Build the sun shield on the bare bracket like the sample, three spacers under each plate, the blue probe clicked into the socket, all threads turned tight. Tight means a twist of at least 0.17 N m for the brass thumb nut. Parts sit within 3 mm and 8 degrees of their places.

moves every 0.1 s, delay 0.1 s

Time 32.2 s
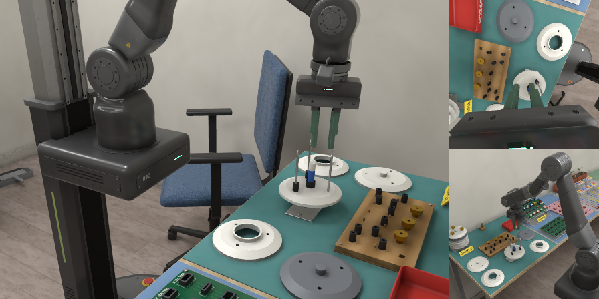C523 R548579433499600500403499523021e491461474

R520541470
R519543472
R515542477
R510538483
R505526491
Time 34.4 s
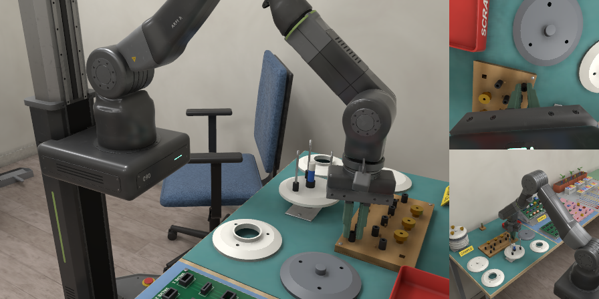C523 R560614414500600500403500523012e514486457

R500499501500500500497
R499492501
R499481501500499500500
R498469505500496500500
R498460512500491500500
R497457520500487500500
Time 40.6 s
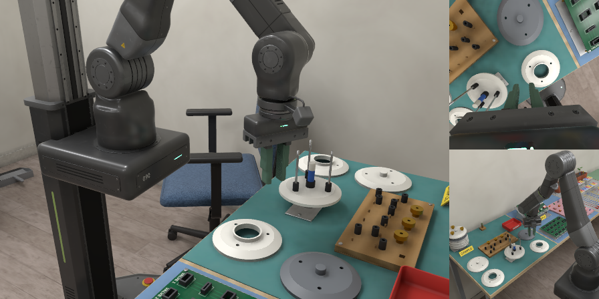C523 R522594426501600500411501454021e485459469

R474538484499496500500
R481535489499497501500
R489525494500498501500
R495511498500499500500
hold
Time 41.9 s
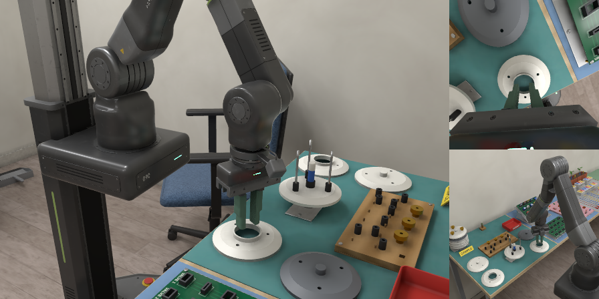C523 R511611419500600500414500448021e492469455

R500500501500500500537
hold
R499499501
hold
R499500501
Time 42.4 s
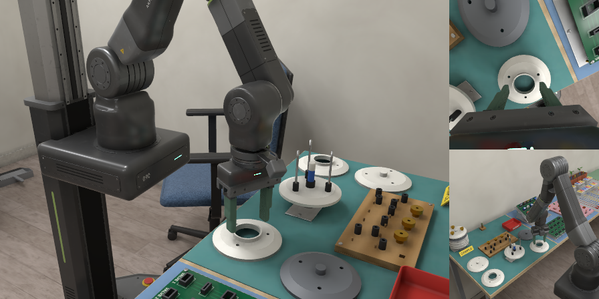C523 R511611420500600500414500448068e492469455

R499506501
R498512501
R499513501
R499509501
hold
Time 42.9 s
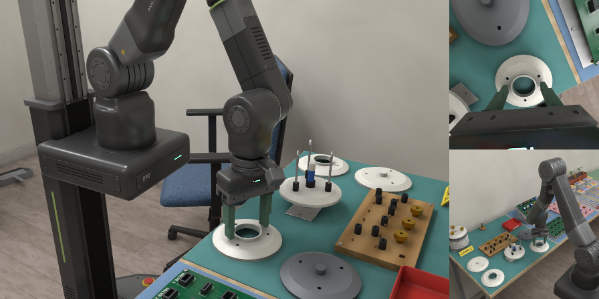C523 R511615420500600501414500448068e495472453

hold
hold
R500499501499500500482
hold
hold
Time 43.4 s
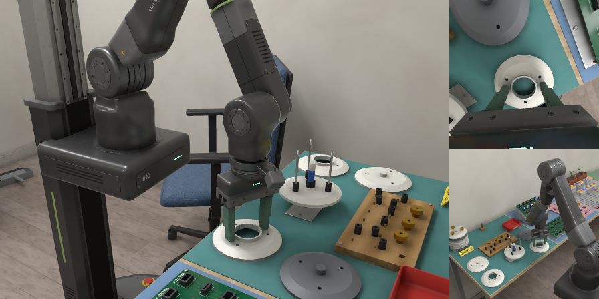C523 R511616420500600500414500448066e496472452

R499500500
hold
R499500500500500500493
R500492501500501500504
R500478502500502500500
R503463505500504500500
R507453508500507500500
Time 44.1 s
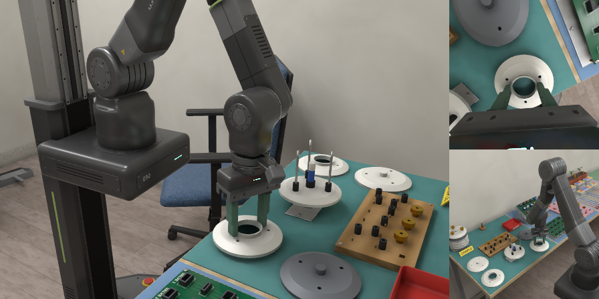C523 R511614420500600500414500449055e493470455

R513450512500510500500
R517451517500511500500
R521455521500512500500
R525458524501513499500
R527462526501514499500
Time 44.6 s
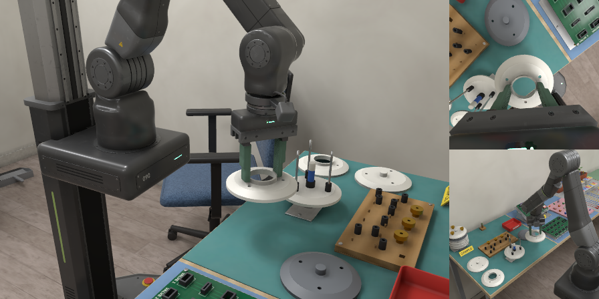C523 R519587427500600499406499466055e480457471

R530465529500514500500
R533471531500513500500
R535478533501512500500
R534493533501511500500
R532512531500510500500
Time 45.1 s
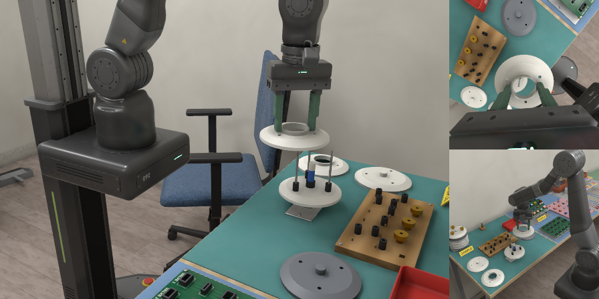C523 R536570443500600500400500490055e476453482

R524526523500508499500
R512533511500505499500
R502527503500503499500
R499513500
hold
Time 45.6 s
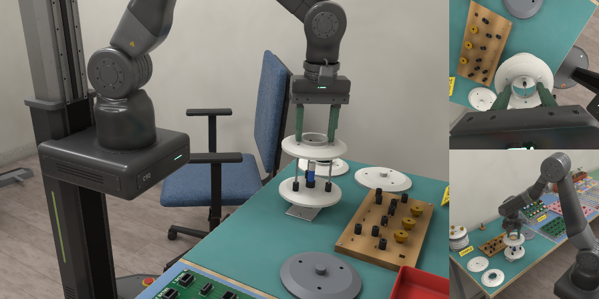C523 R547582452500600500400500503055e489458484

hold
hold
hold
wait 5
R499501500
R499503500
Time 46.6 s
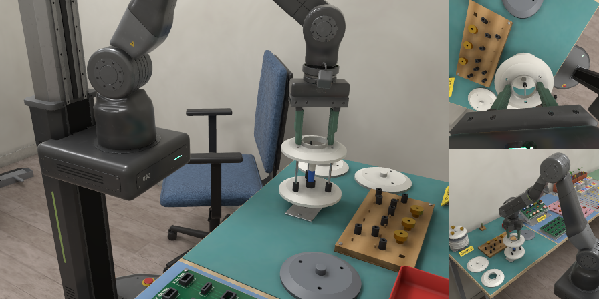C523 R547583452500600500400500503055e489458484

R499508500
R499519500
R499531500
R499537500
R499536501
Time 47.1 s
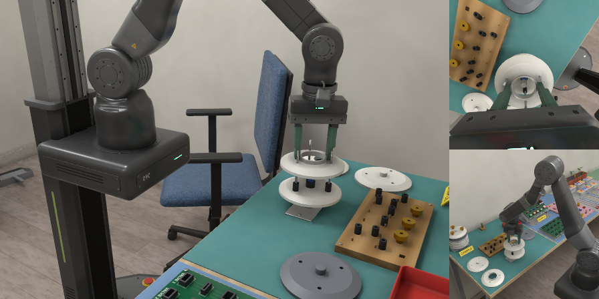C523 R547593452500600500400500503055e495462482

R499523501
R499510500
hold
hold
hold
R499500500500499500510
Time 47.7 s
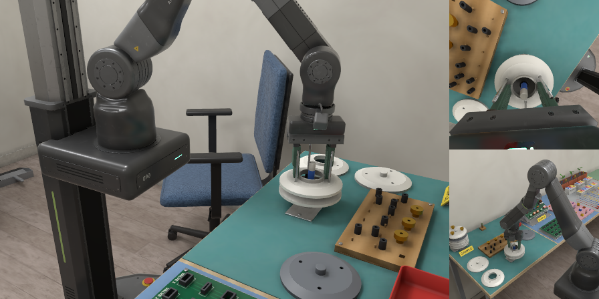C523 R547602452500600500400500503055e502467480

R499500500500500500508
hold
hold
hold
R499499501
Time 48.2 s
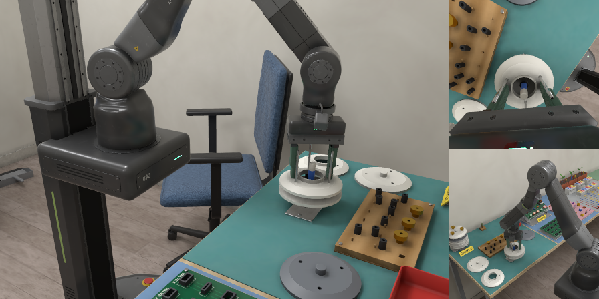C523 R547602452500600500400500503065e502467480

R499491501
R499477500
R506467501
R519464502
R533474504
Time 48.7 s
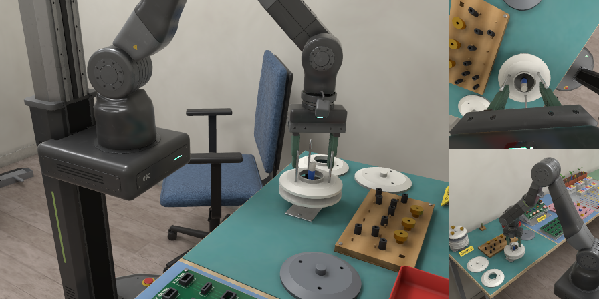C523 R548594452500600500400500503063e497463482

R545491506
R550508506
R550518506
R546524506
R542530506
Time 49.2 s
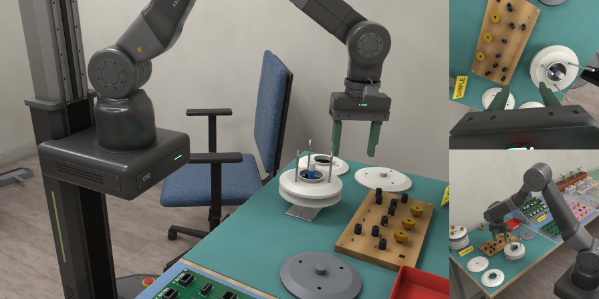C523 R571591455500600500400500503063e508471483

R533533504
R521533502
R509525501
R502512500
hold
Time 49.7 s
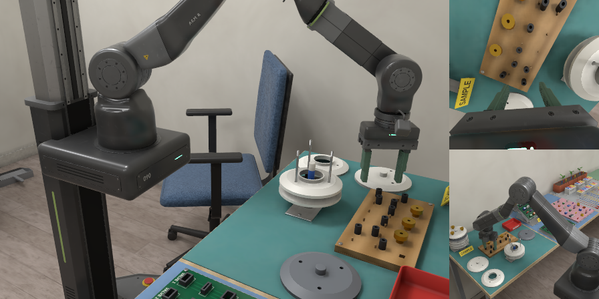C523 R587608457499600500400499503063e523487483

hold
R499499500
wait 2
R498506500500499500460
R498513500500499500460
R498513500500500500460
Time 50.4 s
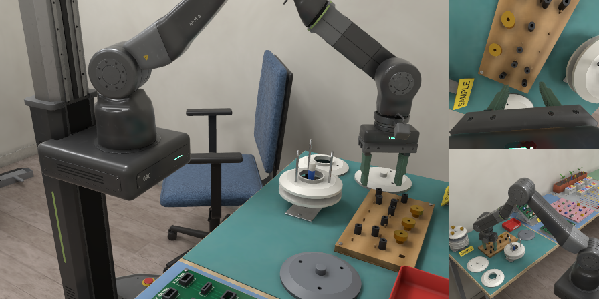C523 R587609457500600500400500503063e524488483

R498508500
R498503500500500500469
R499500500
hold
hold
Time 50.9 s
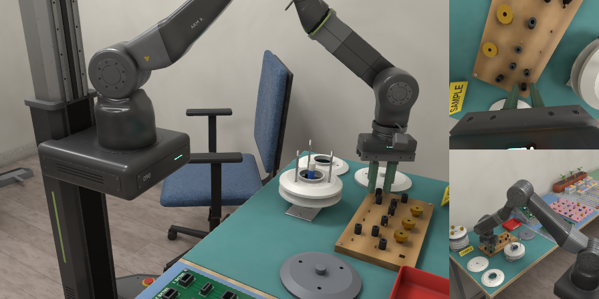C523 R586614457500600500400500503022e525490483

hold
hold
hold
R499499500500500499487
hold
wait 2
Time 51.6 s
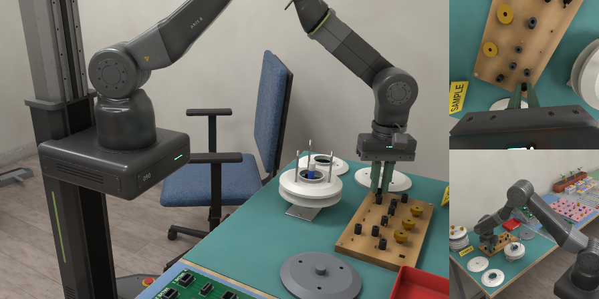C523 R587614457500600500400500503012e525490483

R498492500
R498479500
R492466501
R482458502
R472456504
R465460504
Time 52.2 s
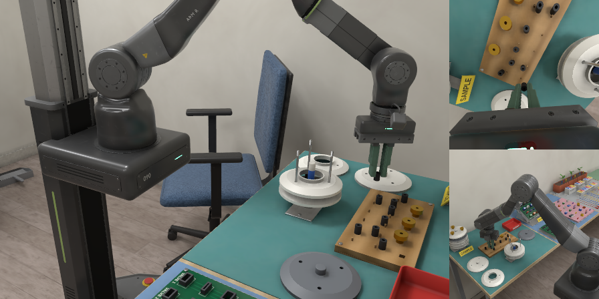C523 R583601458501600500400501503012e518481484

R460465505
R458469505
R456471506
R454473506
R457479505
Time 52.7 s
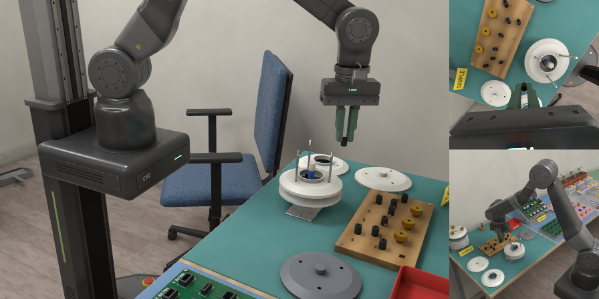C523 R562583460501600499400501503012e497463487

R465488504
R477495503
hold
hold
R499500500
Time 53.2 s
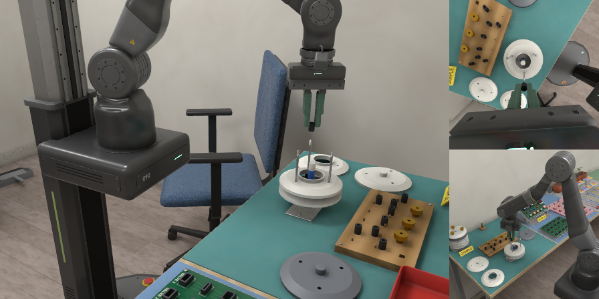C523 R547576462501600500400501503012e484455489

hold
hold
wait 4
R500505500
R500511500
R499512500
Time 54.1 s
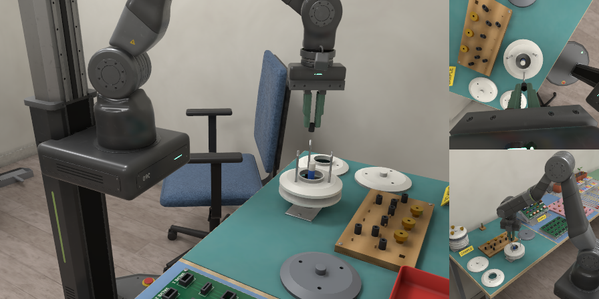C523 R547577462500600500400500503012e484456489

R499509500
R499507500
R499508500
R499518500
R499530500
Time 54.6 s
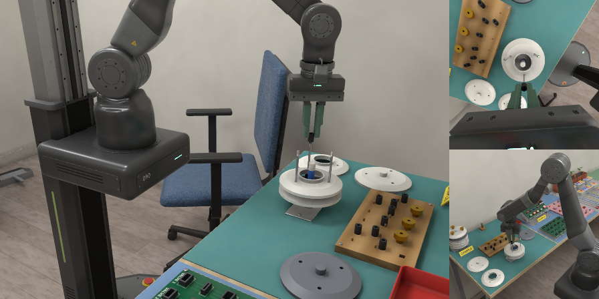C523 R547583462500600500400500503012e488458488

R499536500
R499534500
R499522500
R499510500
hold
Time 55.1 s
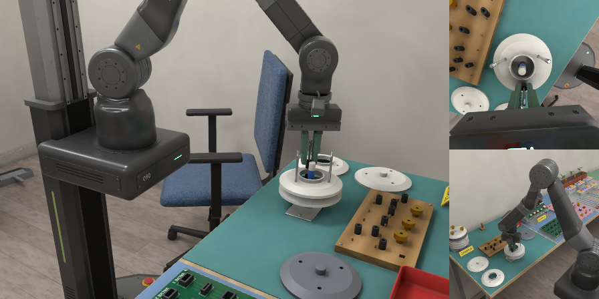C523 R547599462500600500400500503012e500465486

hold
hold
R499500500500500500510
hold
hold
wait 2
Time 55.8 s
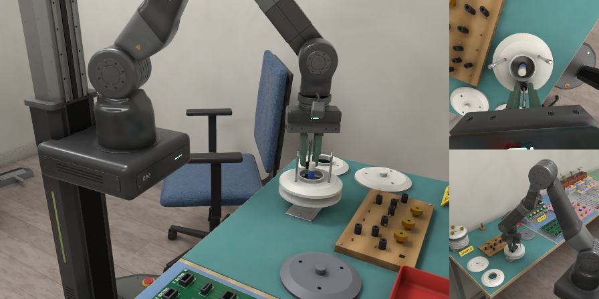C523 R547600462500600500400500503022e500465486

hold
R499491500
R499478500
R499464500
R499454500
R503451499500498500500
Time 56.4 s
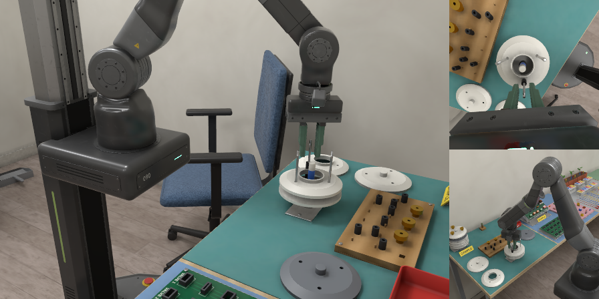C523 R547592462500600500400500503022e494461487

R511453496500493500500
R523470491500488501500
R535496487500484501500
R541519485501482500500
R539531486500481500500
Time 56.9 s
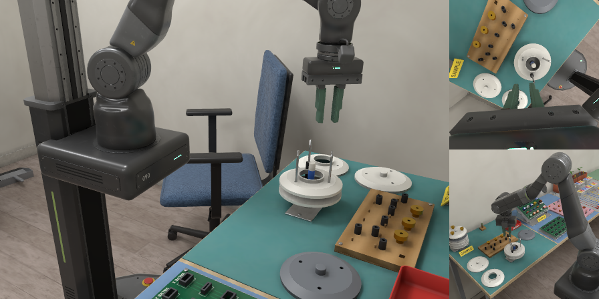C523 R557574459500600500401500486022e490458487

R535535487500480500500
R533537489500479499500
R531539489500480499500
R529541489500482499500
R523540491500486499500
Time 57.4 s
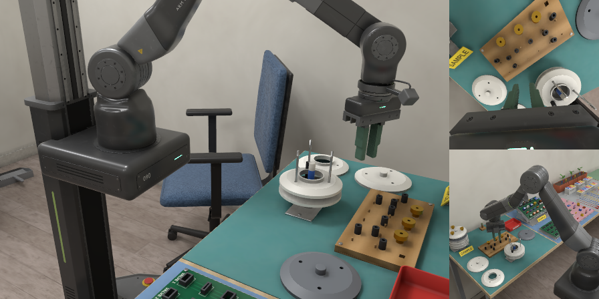C523 R576593452500600500413500451022e512475481

R516535494500491499500
R508523497499495499500
R502510499
R499501500500499500500
R499499500
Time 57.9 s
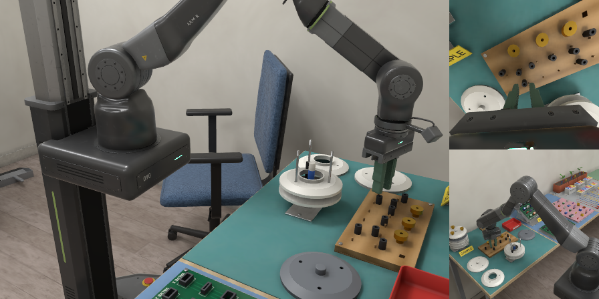C523 R584608449500600500421500438022e522487479

hold
hold
hold
R498506500
R498513500
R498513500
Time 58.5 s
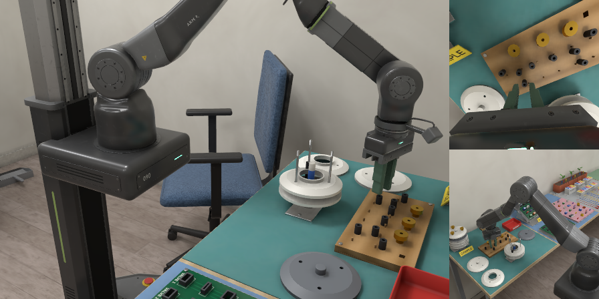C523 R584609449500600500422500438022e523488478

R499508500
R499504500
hold
hold
hold
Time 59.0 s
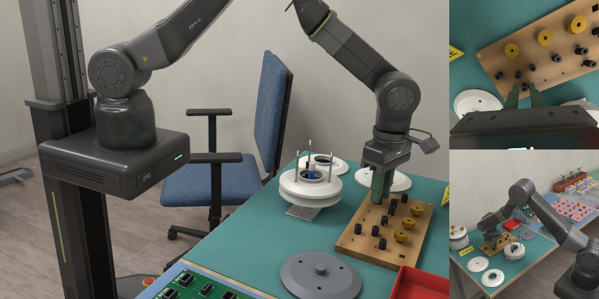C523 R584614449500600500422500438022e525490478

R499499500500500500487
hold
hold
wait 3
R499492500
R498479500500499499500
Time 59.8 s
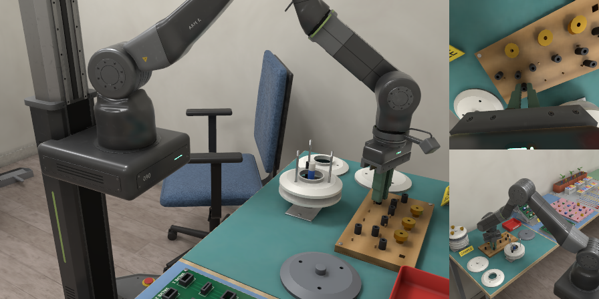C523 R584614449500600500422500438012e525490478

R495465500500496499500
R490455500500492500500
R484452499500488500500
R475455499500486500500
R467461499500484501500
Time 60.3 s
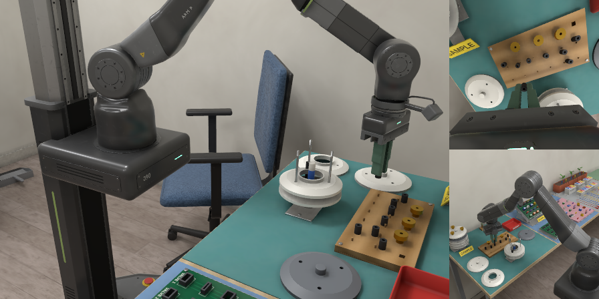C523 R581595449501600500429500429012e515478480

R461466498500483501500
R456473498500483500500
R452478498500484500500
R450484498500485500500
R450489498500486501500
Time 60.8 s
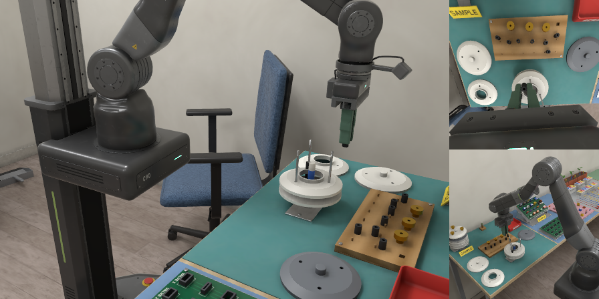C523 R559579448501600500454500411012e495462482

R454494498500488501500
R463500499500492500500
R476503500500496500500
R489502500
hold
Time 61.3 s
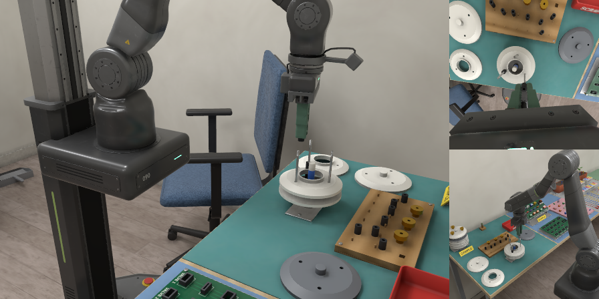C523 R538577447501600500471500404012e481455483

hold
hold
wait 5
R499505500
R499510500
R500511500
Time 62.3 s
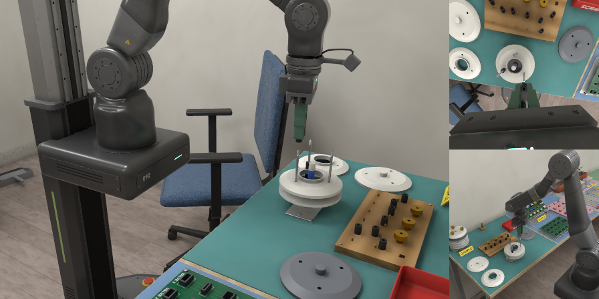C523 R538578447500600500471500404012e481455483

R500509501
R499507501
R499508500
R499519500
R499531500
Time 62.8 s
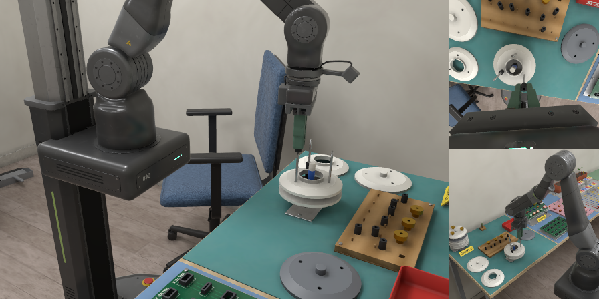C523 R538583447500600500471500404012e485457481

R499536500
R499534500
R499522501
R499510501
hold
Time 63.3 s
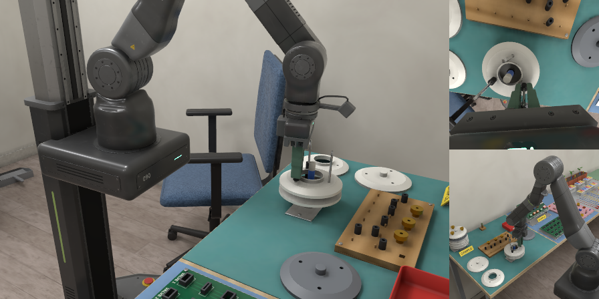C523 R538599447500600500471500404012e496464478

hold
hold
R499499500500500500511
hold
hold
hold
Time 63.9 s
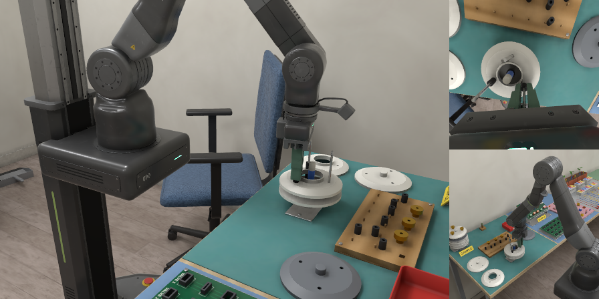C523 R538600447500600500471500404015e497464478

hold
hold
R499492500
R499477500
R499462500
R499451501
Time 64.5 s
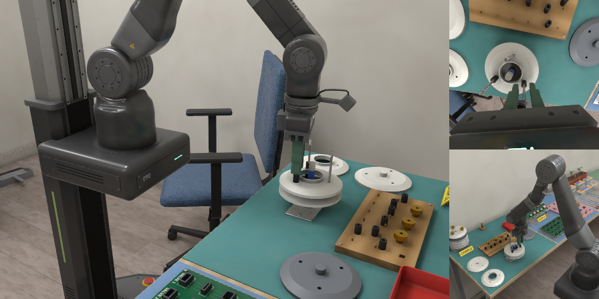C523 R538593447500600500471500404023e493462479

R506455494
R519471481
R529494470
R533514466
R533527467
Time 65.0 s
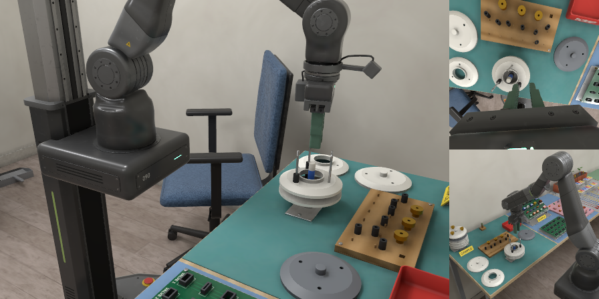C523 R547579438500600500471500404023e487458478

R530533470
R527537472
R525541475
R520541480
R512538488
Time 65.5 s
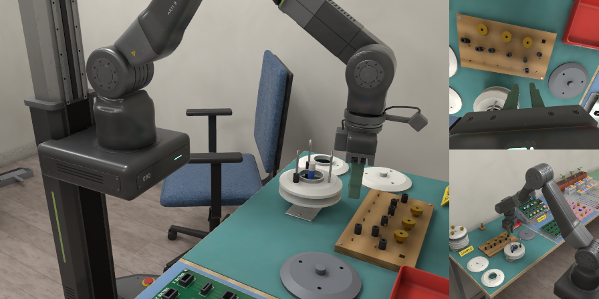C523 R562599423500600501471500404023e507475466

R505526494
R501512499
hold
R499499501
hold
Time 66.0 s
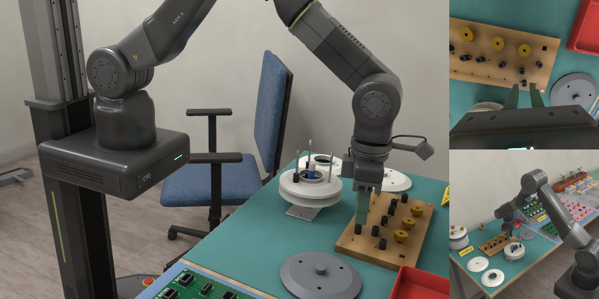C523 R565608421500600500471500404023e514484462

hold
R499506501
R498513501
R498513501
R499508500
R499504500
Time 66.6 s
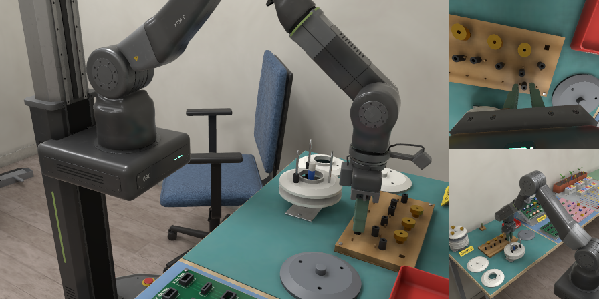C523 R565613421500600500471500404023e516486461

R499501501
hold
hold
R499499500500500500487
hold
hold
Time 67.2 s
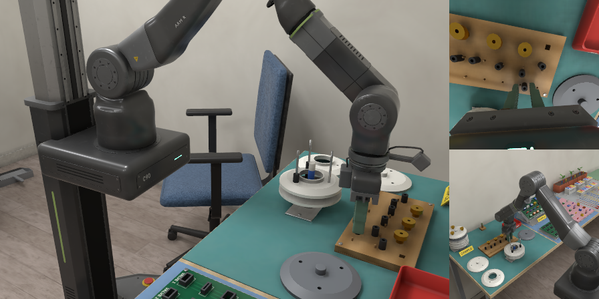C523 R564614421500600500471500404023e516486461

hold
R499497500500500500497
R499485501
R499470503500500500497
R496458510
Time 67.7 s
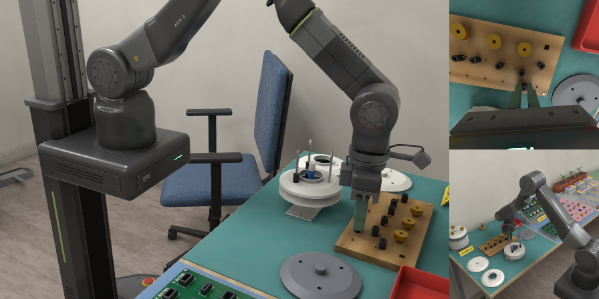C523 R564611421500600500471500404012e515485461

R493453518
R490453526
R488457532
R486461537
R486465538
